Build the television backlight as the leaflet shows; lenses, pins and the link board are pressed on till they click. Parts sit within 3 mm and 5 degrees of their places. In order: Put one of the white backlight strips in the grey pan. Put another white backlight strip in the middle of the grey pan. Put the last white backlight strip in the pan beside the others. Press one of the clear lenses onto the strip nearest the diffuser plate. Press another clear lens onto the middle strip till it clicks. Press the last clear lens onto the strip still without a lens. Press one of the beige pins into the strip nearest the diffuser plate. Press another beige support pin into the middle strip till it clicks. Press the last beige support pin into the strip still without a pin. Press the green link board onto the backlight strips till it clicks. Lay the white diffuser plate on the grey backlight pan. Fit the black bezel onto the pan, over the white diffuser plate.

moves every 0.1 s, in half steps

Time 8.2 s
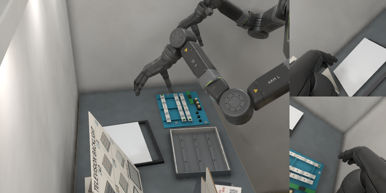C527 R535691739500600500400500505096t515488623i521606624m504606625r487607622l472604602e619684768 L498692636500600500600500495096t515512623i521394624m504394625r487393622l472396602e561679575

R502498498 L502498498
Rm500498500
Ri498500500m500481499r500489501l500498501
Ri496500500m500456485r500458494l502476507
Ri495500500m502446462r502437467l506446496
Rm502461457r503451448l507440468
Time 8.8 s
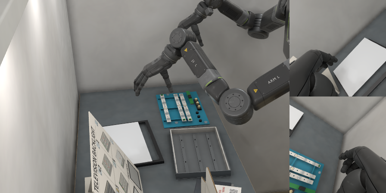C527 R535691739500600500400500505080t515488623i517606624m504560608r488560612l474575609e619684768 L498693637500600500600500495096t515512623i521394624m504394625r487393622l472396602e561679575

Ri498500500m502484470r502479458l505464455
Rl501490466
Rm500499494l500501485
Rm500500496r500500498
Rr500500498l500501497 B500505505
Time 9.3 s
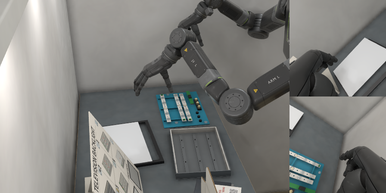C527 R535691739500600500400500505072t515488623i515605624m506544576r490539570l478539562e619684768 L498693637500600500600500495096t515512623i521394624m504394625r487393622l472396602e561679575

Rr500500498 B499518519
Rr500500498 B498534534
R501492484l501500500 B497544545
Rr500501499 B497544544
Rr500501499 B497533533
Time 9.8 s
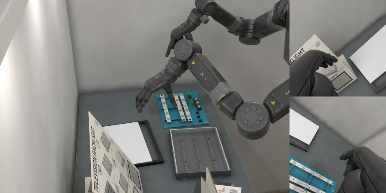C527 R526690708500600500400500493072t515488623i515606624m506544575r490539567l479539560e604684748 L501693602500600500600500507096t515512623i521394624m504394625r487393622l472396602e571680550

B499517516
hold
hold
hold
hold
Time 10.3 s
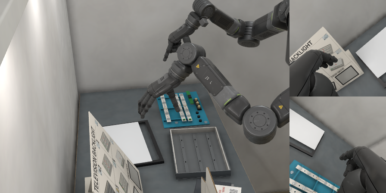C527 R524691705501600499400501491072t515488623i515606624m506544575r490540567l479539560e603684743 L502692598500600499600500509096t515512623i521394624m504394625r487393622l472396602e573679545

hold
hold
hold
hold
hold
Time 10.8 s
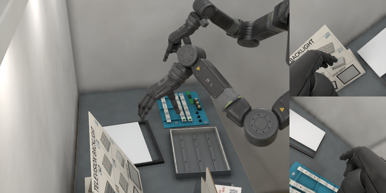C527 R524690703500600500400500491072t515488623i515606624m506544575r490540567l479539560e602684743 L502693596500600500600500509096t515512623i521394624m504394625r487393622l472396602e573679545

hold
R504512496500486500500t500502501i500498501
R506526494500470500500t500507502i500493502
R510544497500454500500t500512501i500488501
R512552499500444500500t500513500i500489500
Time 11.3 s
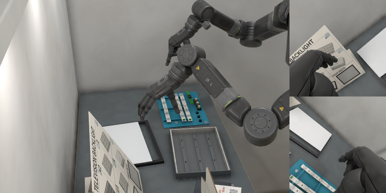C527 R525695703501600500403501474061t515494625i515597626m506544575r490540567l479539560e606685744 L502693596500600500600500509096t515512623i521394624m504394625r487393622l472396602e573679545

R512558501500440500500t500509500i500492498
R510562501500438500500i500491489
R510560499502438500500i500488483
R512560497502438500500t500500497i501490485
R512560497502438500500t500505492i501491492
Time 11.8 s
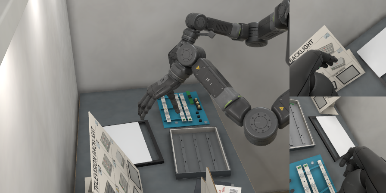C527 R527710703501600501429502430042t515504624i516578609m506544575r490540567l479539560e611685745 L502693596500600500600500509096t515512623i521394624m504394625r487393622l472396602e573679545

R512560499500438500500t500511484i501490498
R512562499502438500500t501510484i501495500
R512564499502438500500t501509489i501495500
R510566499502438500500t501509496i500496500
R510566499500438500500t501512499
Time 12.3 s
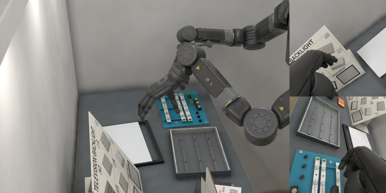C527 R529726703501600502472502404021t516520607i517567608m506544574r490540567l479539560e606688742 L502693596500600500600500509096t515512623i521394624m504394625r487393622l472396602e573679545

R510568499502442500500t500507498i501493497m500500499r500500498l500500499
R510566499502450500500t500497500i500499500m501500500r500500499l500499500
R508562499502464500500t500499500m500500501
R506554498500478500500t501502501m500500501
R504534498
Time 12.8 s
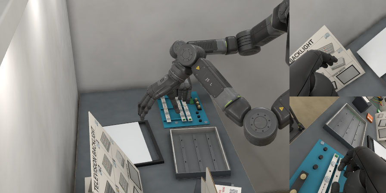C527 R531743703500600503509503400014t517525606i517565608m506544575r490540566l479538560e600691736 L502693596500600500600500509096t515512623i521394624m504394625r487393622l472396602e573679545

Rt500507498i501493497m500500499l500501499
Rt500501500i500501500l500501500
Ri500502501
hold
hold
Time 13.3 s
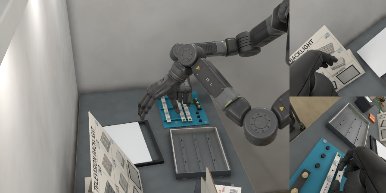C527 R531744703500600503510503401011t517528607i518565608m506544574r490540566l478539560e600692736 L502693596500600500600500509096t515512623i521394624m504394625r487393622l472396602e573679545

hold
R502496498
R502494498
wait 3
R502506496
R502514496
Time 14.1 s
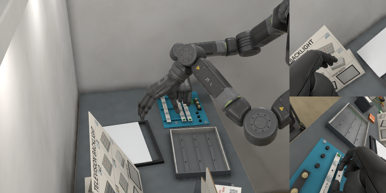C527 R531744703500600503510503401011t517528607i518566608m506544574r490540566l478539560e600692736 L502693596500600500600500509096t515512623i521394624m504394625r487393622l472396602e573679545

R502522496500500502500
R502522496
R502522496
R502522496
R502520498
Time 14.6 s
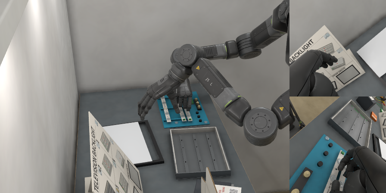C527 R531750703499600503510503401011t517528607i518566608m506544574r490540566l478539560e601694734 L502693596500600500600500509096t515512623i521394624m504394625r487393622l472396602e573679545

R502516498
R502512498
R502508498
hold
hold
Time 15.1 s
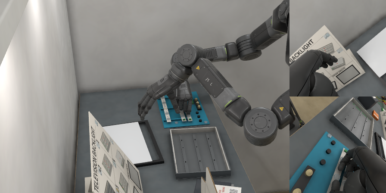C527 R531753702499600503510503401011t517528607i518565608m506544574r490540566l478539560e600695733 L502693596500600500600500509096t515512623i521394624m504394625r487393622l472396602e573679545

hold
Rt500503500i500497500
Rt500505500i500495500
hold
Rt500503500i500495501
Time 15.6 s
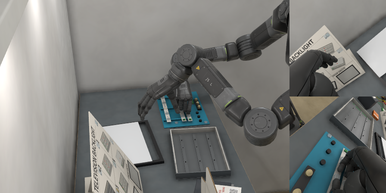C527 R531753702499600503510503401006t517531607i518561608m506543574r490540566l478539560e600695733 L502693596500600500600500509096t515512623i521394624m504394625r487393622l472396602e573679545

Rt500498499i501495500
Ri501495500
R500500498t500497500i501495500
Rt500499500i499500500
Rt500503500i500499499l500500499
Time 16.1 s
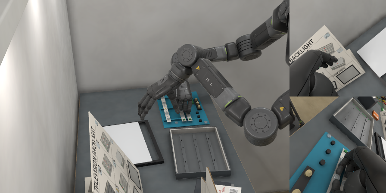C527 R531753702499600502510502401005t517529606i519556608m506543574r490540566l478539560e600695733 L502693596500600500600500509096t515512623i521394624m504394625r487393622l472396602e573679545

Rt500504498i500498498m500500497r500500498l500500498
Rr500500497l501500497
Rt501503498i501495498m500500497r500500497
Rt501504498m500500497r500500497l501501498
R502494498i501494498m500500497r500500497l500500498
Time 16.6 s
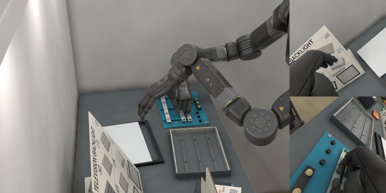C527 R531753703499600503510503401003t518532606i519557608m506544570r490540562l479540556e600695733 L502693596500600500600500509096t515512623i521394624m504394625r487393622l472396602e573679545

R502490498t500505497i501493497m500500497r500500497l500500498
R502484498m500500497r500500497l500500498
R502480498
R502476498m500500497r500501498l500501498
R502472498
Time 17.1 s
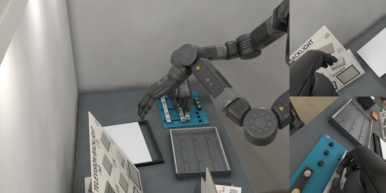C527 R531750702499600503510503401003t518533607i518557608m507544565r490540558l478540553e601694734 L502693596500600500600500509096t515512623i521394624m504394625r487393622l472396602e573679545

R501454492
R501438480m500501499r500501499l500501498
R496434444
R495448407502502500500
R491468375m500501499r499501499
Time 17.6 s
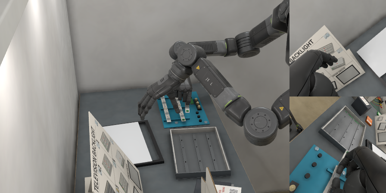C527 R530739693499600503509503400003t518533607i518557608m507545563r490541557l478542551e598693734 L502692596500600500600500509096t515512623i521394624m504394625r487393622l472396602e573679545

R490482365500504500500
R488492363
R490496365
R490498365500502500500
R490498365
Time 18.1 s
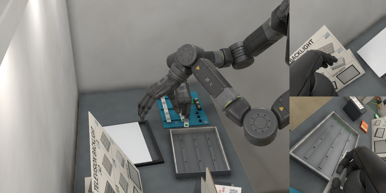C527 R527737661500600503507503400004t518533607i518557608m506545562r490542556l478542551e589699719 L502693596500600500600500509096t515512623i521394624m504394625r487393622l472396602e573679545

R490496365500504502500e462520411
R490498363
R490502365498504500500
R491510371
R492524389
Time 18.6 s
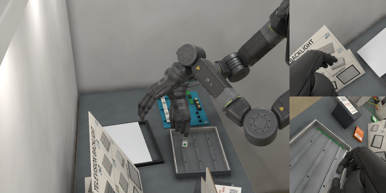C527 R524738629500600503505503400004t518533607i518557608m506545562r490542556l478542551e580702697 L502693596500600500600500509096t515512623i521394624m504394625r487393622l472396602e573679545

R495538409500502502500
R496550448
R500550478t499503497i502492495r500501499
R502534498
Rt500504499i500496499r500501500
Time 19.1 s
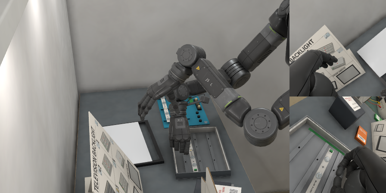C527 R523748616500600503504503400000t517536604i520550604m507545562r490543556l478542550e579703686 L502693596500600500600500509096t515512623i521394624m504394625r487393622l472396602e573679545

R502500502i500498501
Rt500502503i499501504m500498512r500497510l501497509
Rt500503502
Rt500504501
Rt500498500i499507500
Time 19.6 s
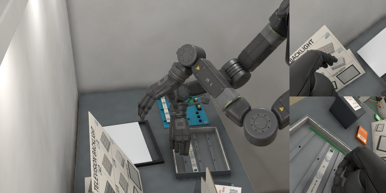C527 R523748616500600503504503400000t517539607i519551608m507543574r490540565l479539559e579703686 L502693596500600500600500509096t515512623i521394624m504394625r487393622l472396602e573679545

R502494500t500492500i498512500
R502490500t500490500i498513500
R502486500i499508500
R506488500
R520496503
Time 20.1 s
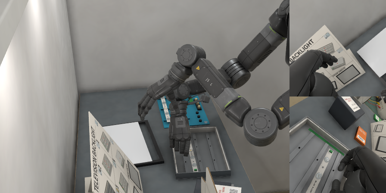C527 R523747616500600503504503400010t517529607i517565608m507543574r490540566l479539559e579703687 L502693596500600500600500509096t515512623i521394624m504394625r487393622l472396602e573679545

R533506508500498500500
R539510509
R533508508500498500500
hold
hold
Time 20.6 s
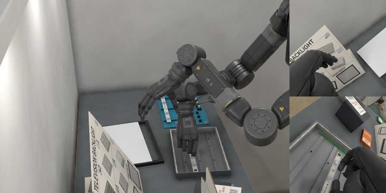C527 R530749618500600503505503400010t517529607i517565608m507543574r490540566l479539559e584706691 L502692596500600500600500509096t515512623i521394624m504394625r487393622l472396602e573679545

hold
R502506498
R502514500
R502522500498498500500
R500522500
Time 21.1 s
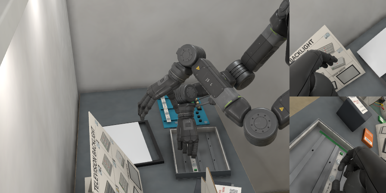C527 R530751618500600503505503400010t517529607i517565608m507543574r490540566l479539559e584706690 L502693596500600500600500509096t515512623i521394624m504394625r487393622l472396602e573679545

R502522500
R502518500
R502514500
R502508500
R502504502
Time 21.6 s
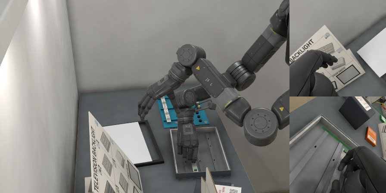C527 R530756618500600502506502400010t517529607i517565608m507543574r490540566l479539559e585707689 L502693596500600500600500509096t515512623i521394624m504394625r487393622l472396602e573679545

hold
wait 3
R502502504
Ri500501500
hold
hold
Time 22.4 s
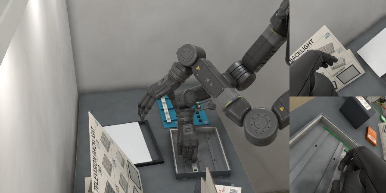C527 R530756618500600502506502400011t517529607i518566607m507543574r490540566l479539559e585707690 L502693596500600500600500509096t515512623i521394624m504394625r487393622l472396602e573679545

hold
Rt500505500i500496501
hold
Ri500496501
Rt500499500i500495501
Rt500497499
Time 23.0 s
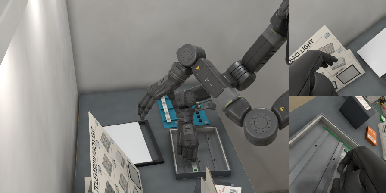C527 R530756618500600502506502400005t517532607i518560608m507543574r490540566l479539559e585707690 L502693596500600500600500509096t515512623i521394624m504394625r487393622l472396602e573679545

Ri500495500
Ri500495500
Ri500495500
Rt500502499i500499499
Rt501504499i501498498m500500497r500501498l500501498
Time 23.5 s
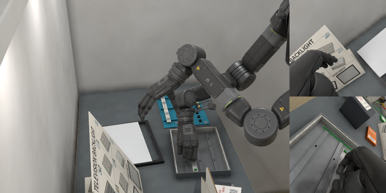C527 R530756618500600502506502400004t517530606i519556607m507543574r490540566l479539559e585707690 L502693596500600500600500509096t515512623i521394624m504394625r487393622l472396602e573679545

Rr500500497l501500497
Rt501504499i501496499m500500497l501500497
R504498498t500504498i500494498m500500497r500500497l501501498
R504496498m500500497r500500497l501500498
R504490498t501504497i501493496m500500497l500500498
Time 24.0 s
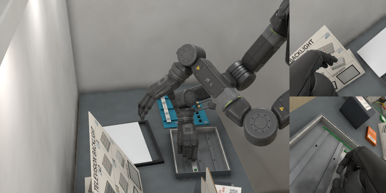C527 R530756618500600502506502400003t517533607i518557608m507544569r490540561l479539555e585707690 L502693596500600500600500509096t515512623i521394624m504394625r487393622l472396602e573679545

R502484500m500500497r500501497l500500498
R502478500
R502476500t500504497i501494497m500500497r500501497l500501498
R492476497500502500500
R476478494
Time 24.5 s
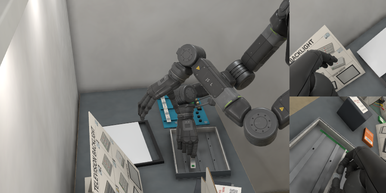C527 R529751618500600502505502400003t519533607i518557608m507544565r490541557l478540552e584706690 L502692596500600500600500509096t515512623i521394624m504394625r487393622l472396602e573679545

R467480490t499504497m500501498r500501499l500501499
R467484490500502500500
R475488492
R488492497500502500500r500501499l500501499
Rt499503497
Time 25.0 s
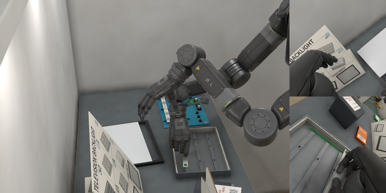C527 R523748616500600502504502400003t518533607i518557608m507545563r490542556l478542551e579703686 L502693596500600500600500509096t515512623i521394624m504394625r487393622l472396602e573679545

Rt499501498i501496498
R502500500i501497498m500500502r500500501l501499501
Rr500499502l501499502
Rm500500503r500499503l501499502
R502504500500498500500t499501499
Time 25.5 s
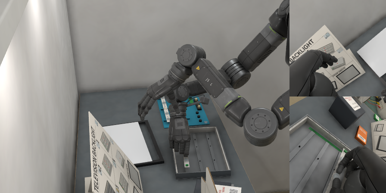C527 R523749616500600502504502400004t518532606i519557608m507545566r490542558l479541553e579703686 L502693596500600500600500509096t515512623i521394624m504394625r487393622l472396602e573679545

R502508500500494500500
R502512500498492500500l500500501
R500512498498492502500i500496499
R500512498498494500500
R502508498498494500500t500502498m500500499r500500499l500500499
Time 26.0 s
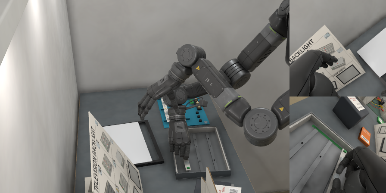C527 R523752616500600501510501400004t517532607i518557608m507545566r490542559l478541554e579703685 L502693596500600500600500509096t515512623i521394624m504394625r487393622l472396602e573679545

R502504500i501496498
hold
Rm500500499r500501499
hold
hold
Rt500503498m500500499r499500499l500501499
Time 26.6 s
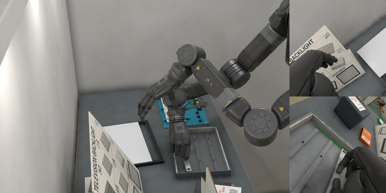C527 R523752616500600501511501401004t517532607i519557608m507545565r490542558l478541552e578703685 L502693596500600500600500509096t515512623i521394624m504394625r487393622l472396602e573679545

Ri501495497
hold
Rm500500499r500501499
hold
hold
R502496500500504500500
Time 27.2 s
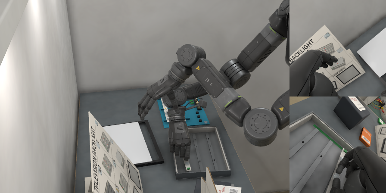C527 R523752616500600501511501401003t517533607i519557608m507545563r490543556l478542552e578703685 L502693596500600500600500509096t515512623i521394624m504394625r487393622l472396602e573679545

R502496500500506502500t500503497i501494497l501500499
R502496500500508502500
R502498500500508500500
hold
Rt499504497
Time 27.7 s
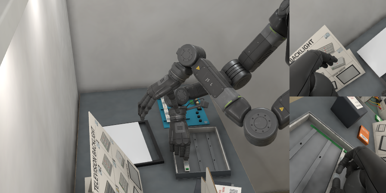C527 R523752616500600501505501400003t518533607i519557608m507545563r490543556l478542551e580704686 L502693596500600500600500509096t515512623i521394624m504394625r487393622l472396602e573679545

hold
hold
R500498502
R500500502
R500504502502498502500
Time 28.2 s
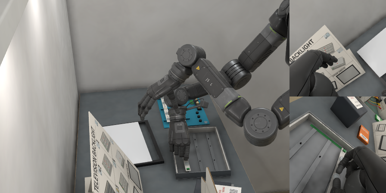C527 R523752616500600501505501400003t517533607i519557609m507545563r490543556l478542551e579704686 L502693596500600500600500509096t515512623i521394624m504394625r487393622l472396602e573679545

R502506502
R502506500
R502504500
hold
hold
R502496500
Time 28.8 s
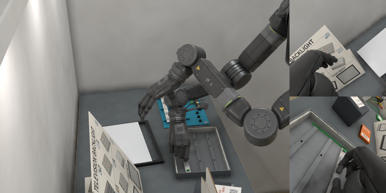C527 R522754616499600501506501400003t517533607i519557609m507545563r490543556l478542551e579704685 L502693596500600500600500509096t515512623i521394624m504394625r487393622l472396602e573679545

R502492500
R502488500
R500488502
hold
hold
